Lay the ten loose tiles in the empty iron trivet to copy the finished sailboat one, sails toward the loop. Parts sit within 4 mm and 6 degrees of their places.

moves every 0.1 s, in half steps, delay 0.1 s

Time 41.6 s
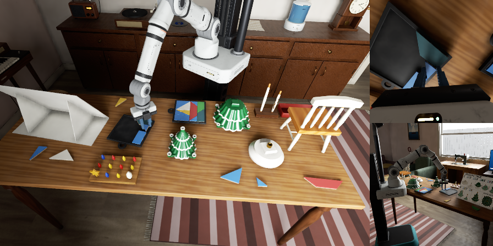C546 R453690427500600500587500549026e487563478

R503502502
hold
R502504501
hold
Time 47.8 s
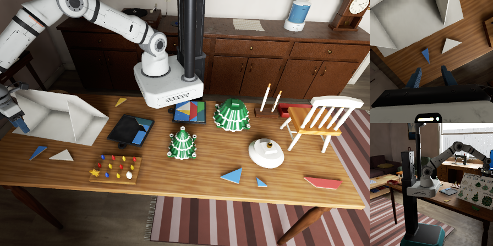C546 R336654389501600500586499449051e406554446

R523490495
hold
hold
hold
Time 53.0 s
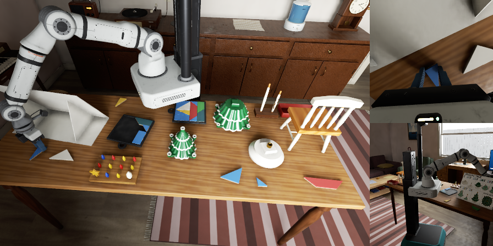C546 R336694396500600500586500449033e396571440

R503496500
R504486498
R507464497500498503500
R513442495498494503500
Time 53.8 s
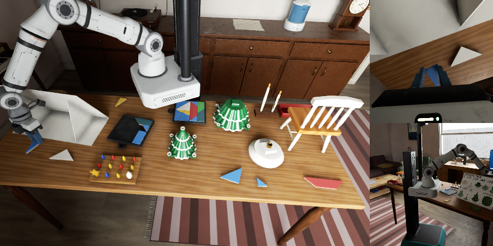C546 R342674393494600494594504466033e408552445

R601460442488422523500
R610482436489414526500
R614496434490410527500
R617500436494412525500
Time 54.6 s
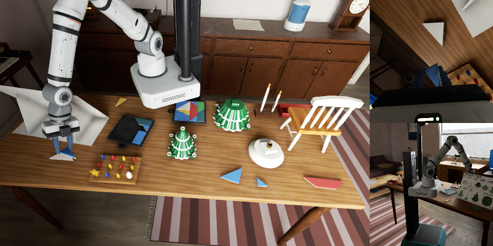C546 R389666369486593467554535576033e435539440

R628502513514424515500
R624502540520426514500
R613502569523428512500
R599506588529428511500
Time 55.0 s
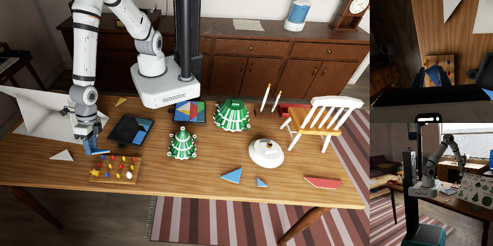C546 R415666374494595470494530595033e446534442

R584518602530430509500
R569532606530434507500
R555556598528446503500
R541574581524458500500
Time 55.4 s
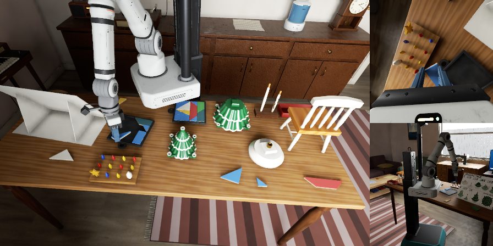C546 R431671395499599487442510581033e451532444

R526580556520474500500
R516570533513488499500
R508548516
R504526505
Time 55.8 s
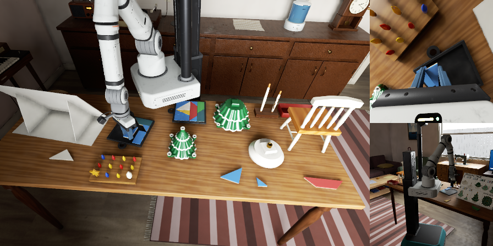C546 R436686406502600499426502567033e449540434

R503510500
hold
R504502498
hold
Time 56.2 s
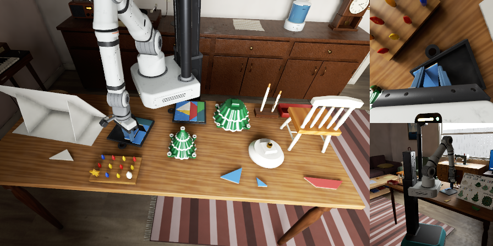C546 R436688407502600499426502567033e449541433

hold
hold
hold
hold
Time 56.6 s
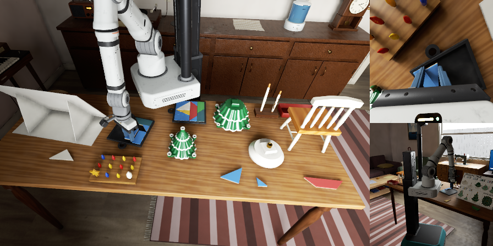C546 R436688407502600499426502567033e449541433

R502502497
R501504496
hold
R501504496
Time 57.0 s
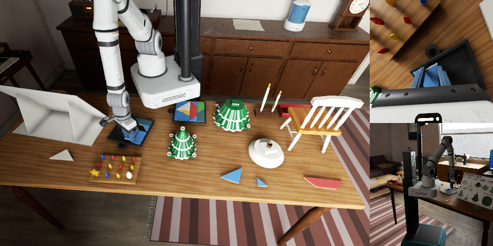C546 R436688406502600499426502567033e449541433

R502506497
R502508497
R502510497
R504510498
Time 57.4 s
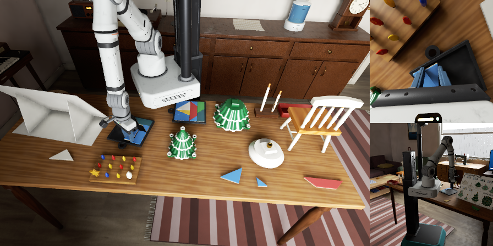C546 R436689406502600499426502567033e449542432

R504508498
R505506496
hold
R505502493
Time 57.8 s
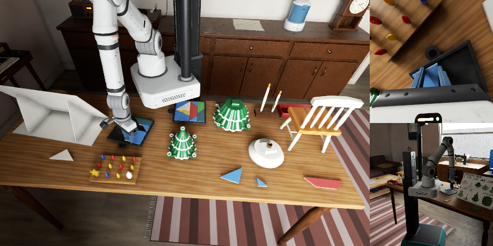C546 R436690406502600499425502566033e449543431

hold
hold
R504504498
R504504498502512501500
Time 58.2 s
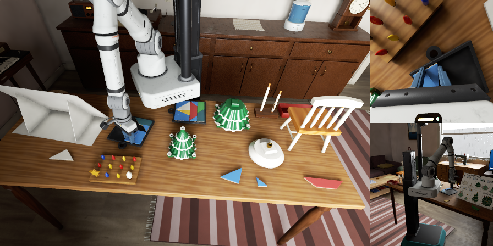C546 R436690405502600498425502566033e449543431

hold
hold
R504502498502512501510
R504502498502512501506
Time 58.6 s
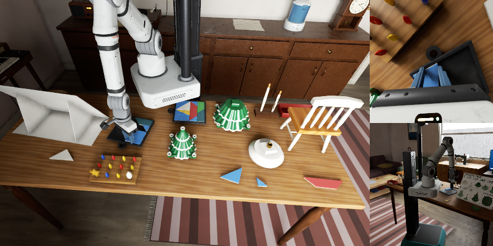C546 R436690406502600499425502566033e449543431

hold
hold
hold
hold
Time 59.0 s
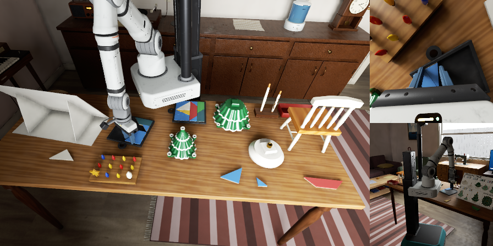C546 R436690406502600499426503567039e449543431

hold
hold
hold
R502502497
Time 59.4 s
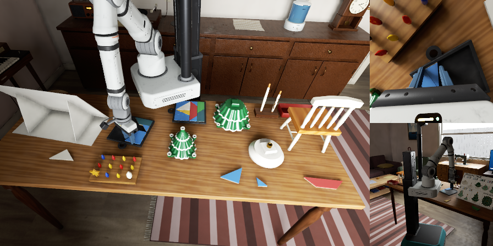C546 R436690406502600499426503567039e449543431

R502504497
hold
hold
R501498498503508502500
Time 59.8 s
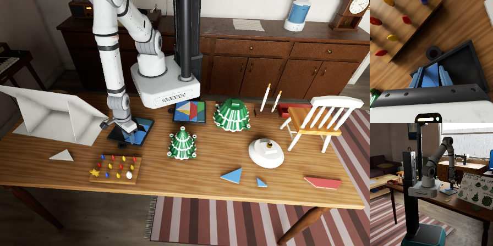C546 R436690405502600499426503567039e449543431

R501490498
R501470498500506503500
R498448503498508503516
R486424510493512503500
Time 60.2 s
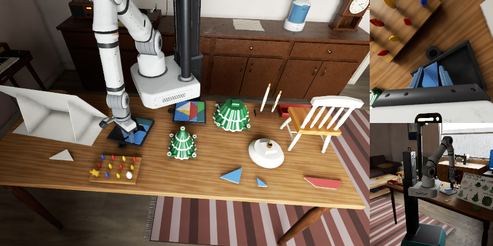C546 R436686406501600499426502567039e450538436

R469408519489518502500
R451400531482528504500
R433398543478534506500
R418398552477540508500
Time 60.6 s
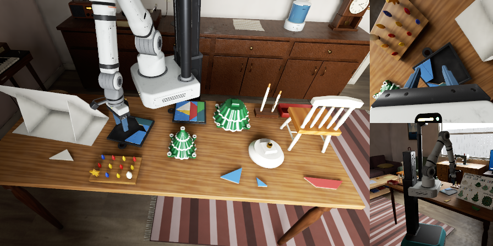C546 R427666411499599487434509575055e450523461

R409400558479542509500
R404408562482544512500
R403422563483542513500
R402448565488540513500
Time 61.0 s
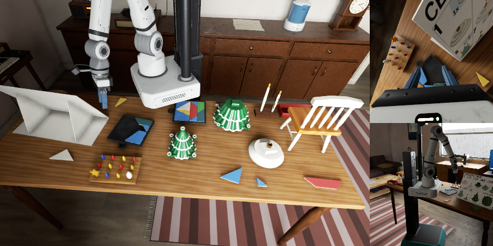C546 R406645425487595472456520588055e456515489

R401472567495536511500
R399488568501534508500
R398496570505532506500
R400504571508532503500
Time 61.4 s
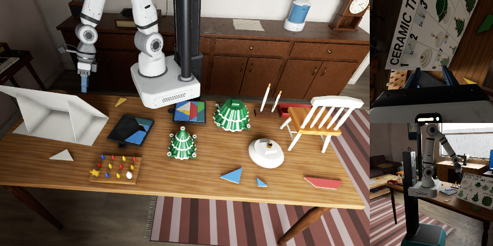C546 R384640440474593473479522595055e455515493

R402512575509534501500
R401530577511534495500
R401550577513532489500
R401578577514528483500
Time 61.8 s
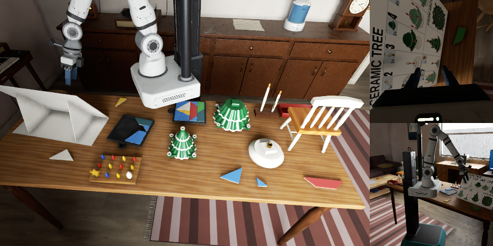C546 R362643457472595484502517598055e440517490

R405600577512526479500
R412614575512524477500
R418620569509522477500
R432620557508516479500
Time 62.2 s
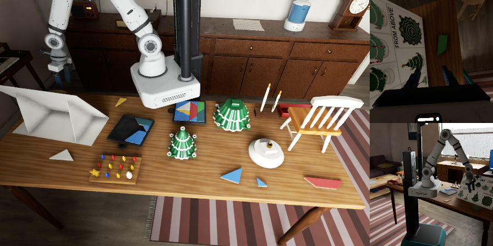C546 R342664473486599496521508597055e409531488

R447612546507512480500
R465592532506508485500
R480570518504506491500
R494542508
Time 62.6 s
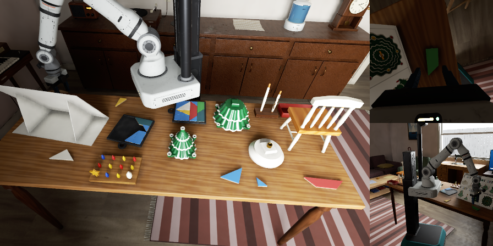C546 R332685482499600500530500595055e391547489

R500520503
hold
hold
hold
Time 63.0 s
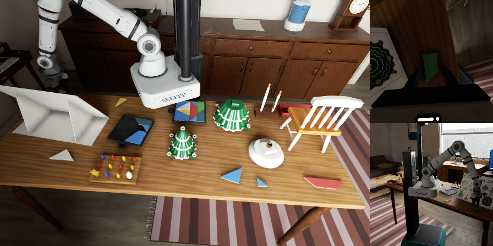C546 R331688483500600500531500595055e389549489

hold
hold
hold
hold
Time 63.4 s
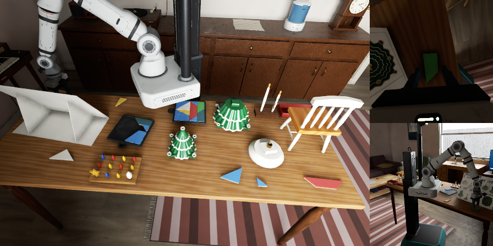C546 R331688483500600500531500595055e389549489

hold
hold
hold
R504502498
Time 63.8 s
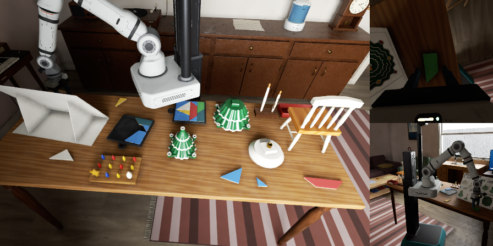C546 R331688483500600500531500595055e389549489

R504506498
R504514498
R503520500
R503522500500502500500
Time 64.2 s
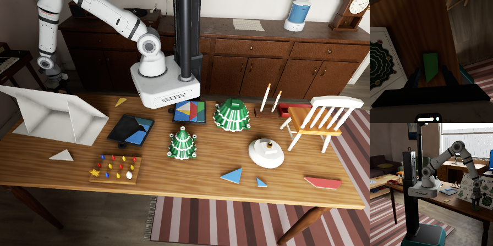C546 R331690483500600500531500595055e388550488

R503520500
R503514500
R504508498
R504504498
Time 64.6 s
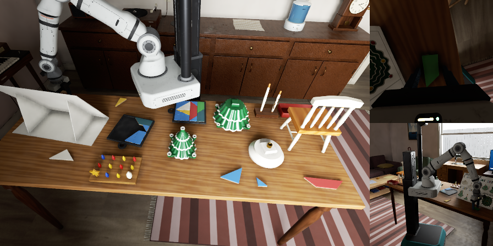C546 R331694483500600500531500595055e386553488

hold
hold
R503500500500500500473
hold
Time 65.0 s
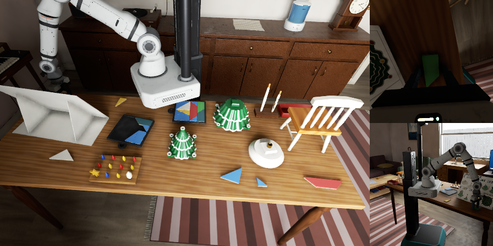C546 R331694482500600500531500595055e386553488

hold
hold
hold
hold
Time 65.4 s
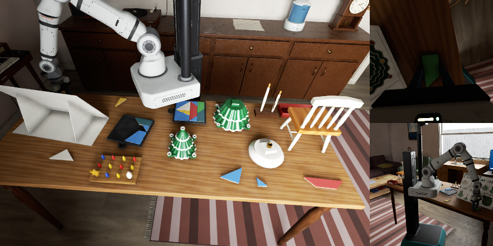C546 R331694482500600500531500595039e386553488

hold
hold
R503500500502500501500
hold
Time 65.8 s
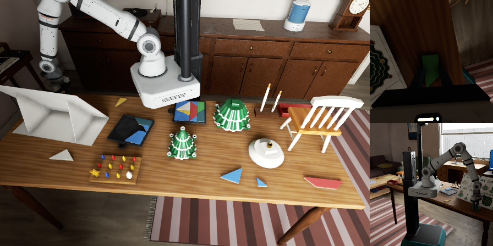C546 R331694482500600500531500595038e386553488

hold
R503496500
R503490500
R503472500
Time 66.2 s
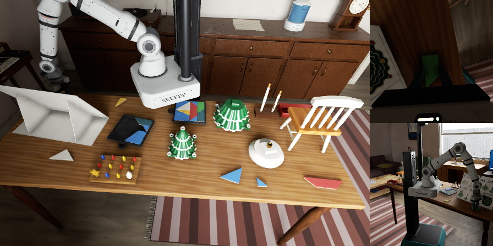C546 R331693483500600500531500595038e387552488

R503454500
R503432500
R504420498
R504412498
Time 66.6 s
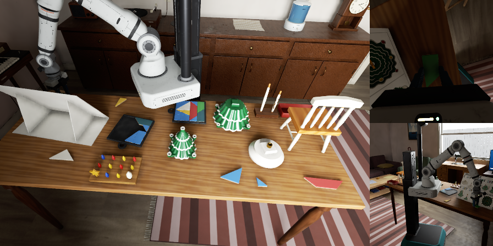C546 R331682483499600500531500595038e394543489

R503414500
R501426498
R501444498
R501466498
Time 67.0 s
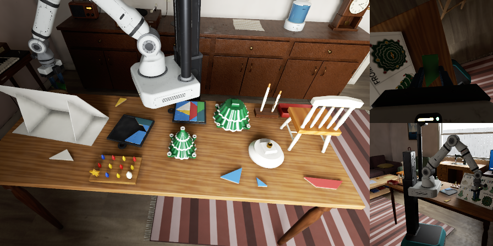C546 R331665483499600500531500595038e403535491

R503482500
hold
hold
hold
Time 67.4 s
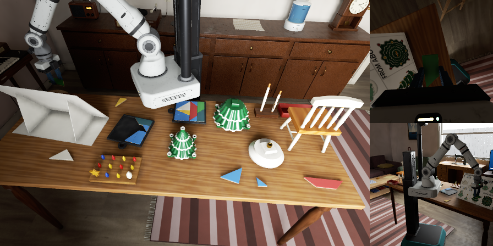C546 R331662483500600500531500595038e405534491

R502500497 B497500503
B488500514
R506498499 B476499532
R508496499 B464498555
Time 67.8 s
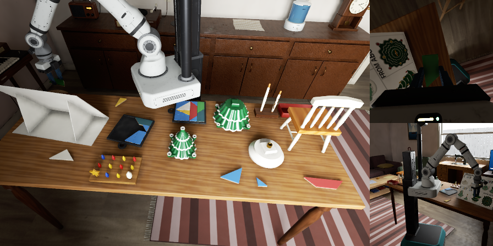C546 R333662483500600501531499595038e409534492

R510496497 B455499570
B450500584
R504500498500498500500 B448500599
R505500496 B450500611
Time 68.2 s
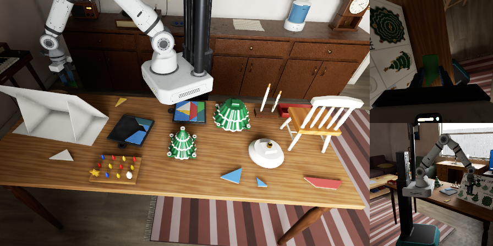C546 R356662477500600500519500598038e430534495

B453501614
R479516495 B453505602
B464509591
B478507577
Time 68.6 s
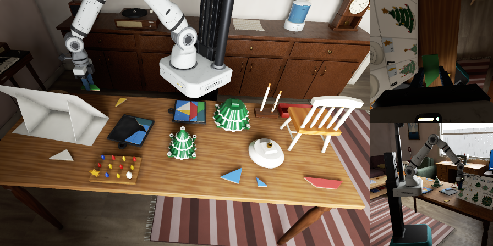C546 R385659464499600499498501600038e446539491

R492512494 B489503551
R495498511
hold
R500504497
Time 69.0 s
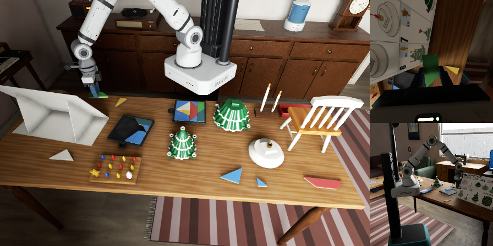C546 R393661452500600501489499599038e450540487

R500498510499502502500
hold
R501502498500500500500
hold
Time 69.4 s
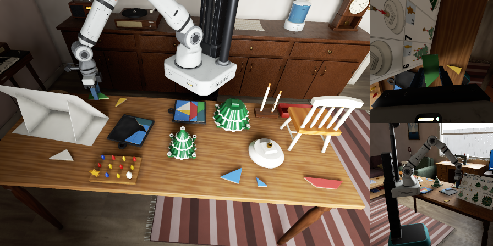C546 R393661452499600500489499599038e450540487

hold
R500500500
hold
R502502501 B500500500
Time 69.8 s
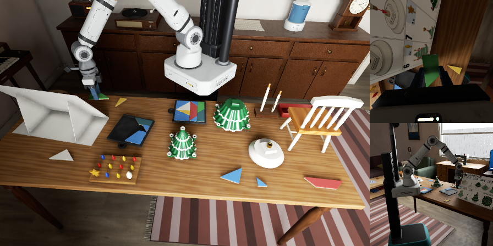C546 R393661452499600500488500599038e450540487

R506502499500502500500
R512502497500504500500
R527502493500508500500
R548502488500514500500
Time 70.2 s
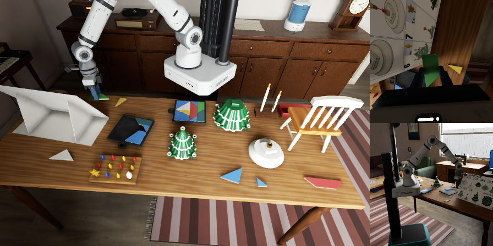C546 R395661451499600500491500600038e451539487

R570506481500522500500
R588516477498528499500
R597534474498530499500
R597556474498528499500
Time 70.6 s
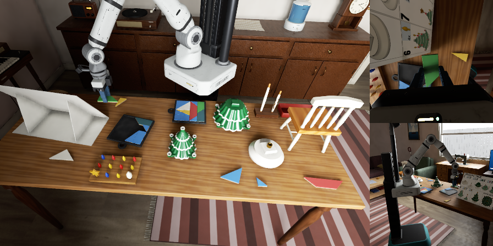C546 R410664447499600500508500600038e459536483

R588578477500524500500
R570588481501520498500
R548580488498514499500
R529564494498508499500
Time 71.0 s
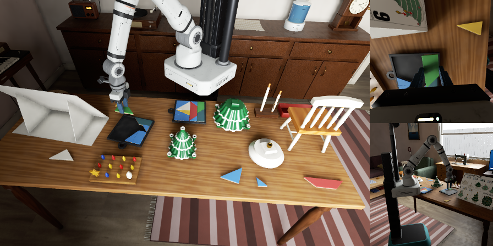C546 R428680442500600501524500597038e458542473

R512538497
R504520498
hold
hold
